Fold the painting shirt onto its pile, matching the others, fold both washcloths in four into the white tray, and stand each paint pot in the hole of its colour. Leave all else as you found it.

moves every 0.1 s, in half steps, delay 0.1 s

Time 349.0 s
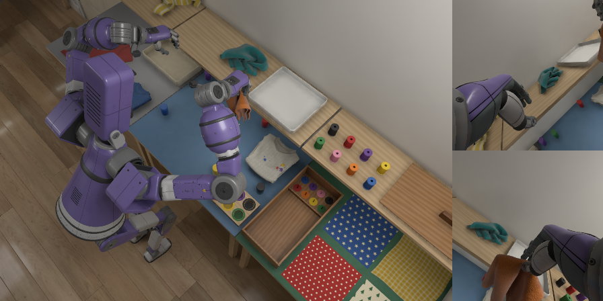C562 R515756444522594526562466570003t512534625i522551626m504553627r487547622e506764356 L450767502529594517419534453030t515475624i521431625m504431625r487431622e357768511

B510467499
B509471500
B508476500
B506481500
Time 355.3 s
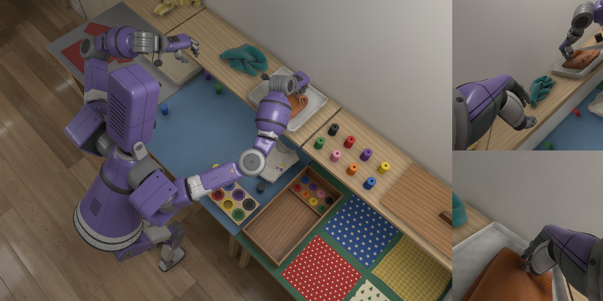C562 R572792473515598515570479568003t512534625i522551626m504553627r487547622e524775383 L468767492529594517419534453030t515475624i521431625m504431625r487431622e375768502

hold
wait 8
R503504502499500502500
R505508506498500503500
R509512509498500503500
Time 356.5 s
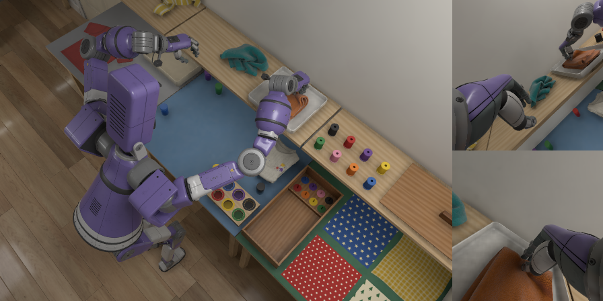C562 R572792473514598514570480569003t512534625i522551626m504553627r487547622e523775383 L468767492529594517419534453030t515475624i521431625m504431625r487431622e375768502

R509512509498500503500
R505510506
hold
hold
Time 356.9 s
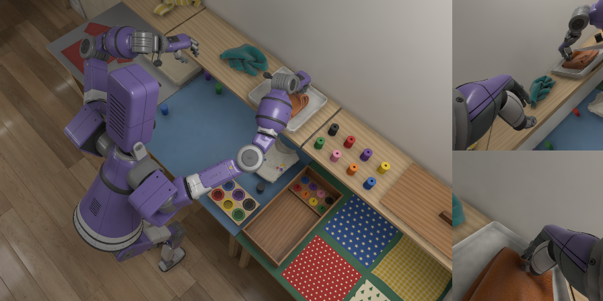C562 R573793474512598513570482569003t512534625i522551626m504553627r487547622e522775386 L468767492529594517419534453030t515475624i521431625m504431625r487431622e375768502

R505508503t504518494i498491496m501492495r500501499
R505508506t504513497i499496498m500496497r500504500
R509508509t503502499i499507500m500506498r500509500
R509508509t503503499i500504499m500502498
R509506509t503497500i500510500m501506498r501508500
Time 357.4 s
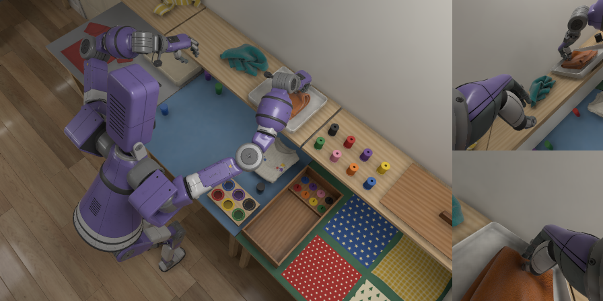C562 R574793475512598513570482569006t513535624i521556626m503557626r487553622e522775388 L468767492529594517419534453030t515475624i521431625m504431625r487431622e375768502

R507502507500500500500t503499500i500503499m501502498
R505494506t503493500i500508498m501507498r500508499
R504486505t503487500i500510499m500512499r500508499
R500476503500500500500t502485500i500509500m500510501r500509500
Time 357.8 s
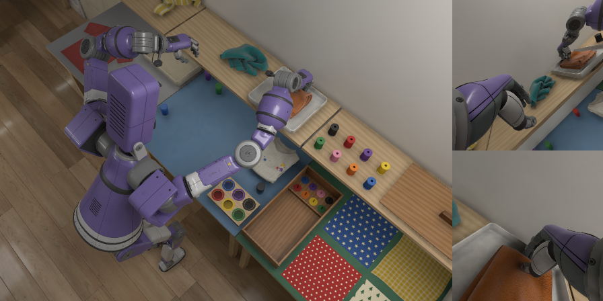C562 R575792476512598512570483569016t515532624i521563624m505563624r488561621e520774390 L468767492529594517419534453030t515475624i521431625m504431625r487431622e375768502

R499468502t501486500i500505501m499505501r500508500
R497476500t500493500
Rt499501500r500503500
Rt499505500
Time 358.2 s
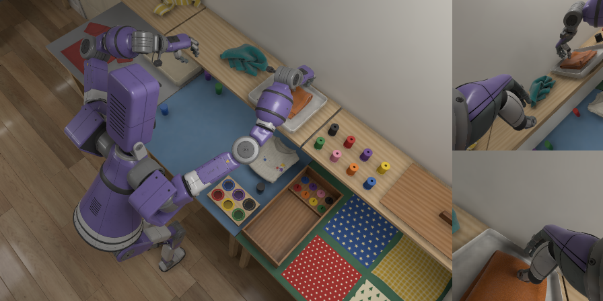C562 R575788476512599512570483569038t516518624i521570625m504570625r487570621e519771392 L468767492529594517419534453030t515475624i521431625m504431625r487431622e375768502

hold
hold
R496484495501500498500
R493468490502500497500
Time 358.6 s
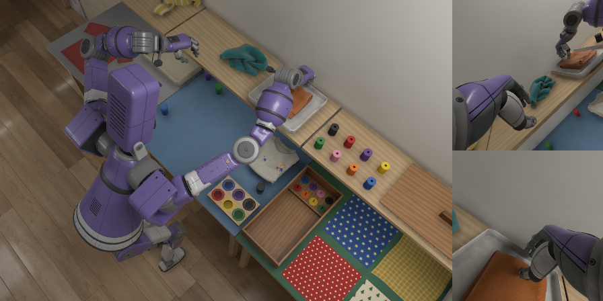C562 R575787476512598512570483569032t516523624i521570625m504570625r488571621e519771392 L468767492529594517419534453030t515475624i521431625m504431625r487431622e375768502

R484454481503500495500e509478470
R476454475505500496500e514480456
R466458466505500496500
R460468459505500496500
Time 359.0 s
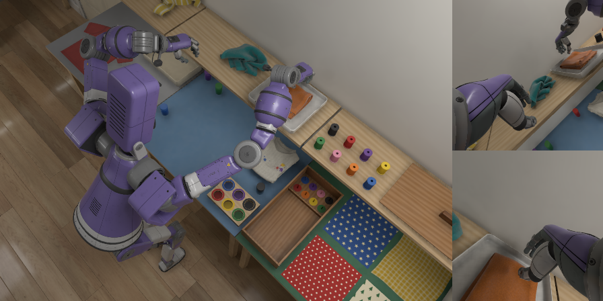C562 R571778472515598515570478568032t516523624i521570625m504570625r488571621e520768387 L468767492529594517419534453030t515475624i521431625m504431625r487431622e375768502

R460482459503500495500
R466490468503500495500
R480498480
hold
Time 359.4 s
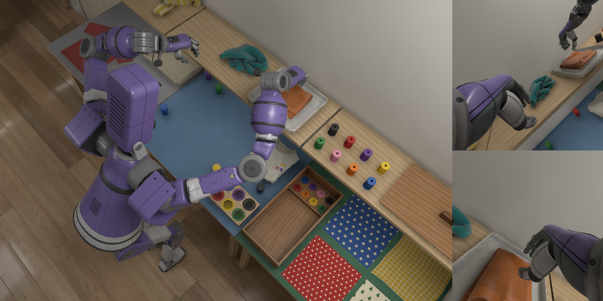C562 R564775465519596518569474567032t516523624i521570625m504570625r488571621e524768375 L468767492529594517419534453030t515475624i521431625m504431625r487431622e375768502

hold
R500500503
hold
hold
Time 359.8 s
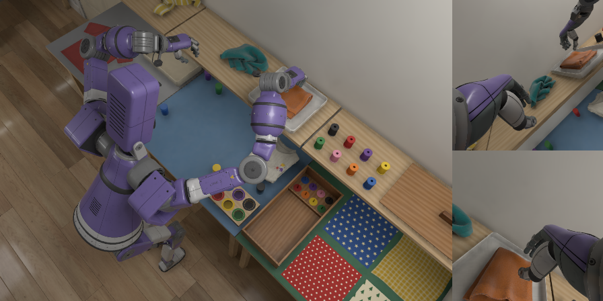C562 R564775465519597518569474568032t516523624i521570625m504570625r488571621e524768374 L468767492529594517419534453030t515475624i521431625m504431625r487431622e375768502

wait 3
R503504495499500502500t499501500i500498500m500498500r500498500
R506510487498500503500t499506500i500493500m500493500r500492500
R511516481495500507500t500511500i500489500m500489500r500488500
R514522480493500507500t500511500i500490500m500490500r500495500
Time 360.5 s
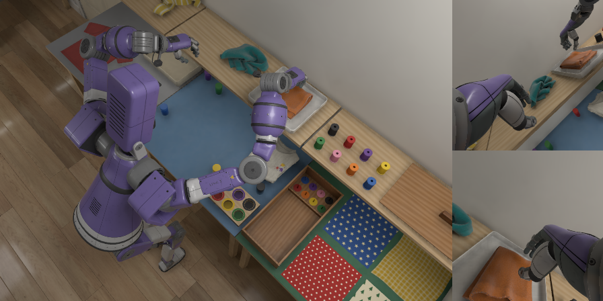C562 R565776463517597517569476568025t515526624i521566625m504566625r488566622e525769373 L468767492529594517419534453030t515475624i521431625m504431625r487431622e375768502

R514524480493500507500t500503500i500495500m500495500r500495500
R513526482493500507500t500503500i500497500m500498500
R510526483494500508500t500500499
R509528484493500507500t501506498i500496498m501498499
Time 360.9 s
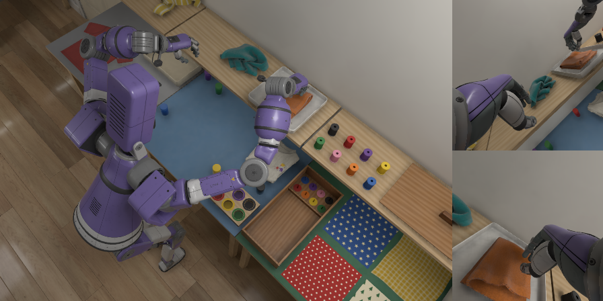C562 R567780460513598513570482569011t515533624i521559625m504559625r488560622e525770372 L468767492529594517419534453030t515475624i521431625m504431625r487431622e375768502

R506530487493500507500t500500501i500499500m501500500
R507530490493500507500t500503499i500498499m500499499
R506532492493500507500t500507498i499496499m500498499e502504497 Le498500499
R503530492494500505500t500500501i500502501m500500501
